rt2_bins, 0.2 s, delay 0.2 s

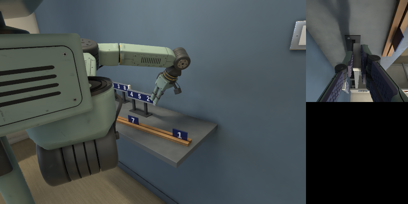R 678 329 122, -8 57 -82, -99 -14 0, 13. Base. Camera 169 -274 403, 59 73 -35, 77 -64 -4

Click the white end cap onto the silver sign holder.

0 128 128 128 128 128 128 195 128 128 128
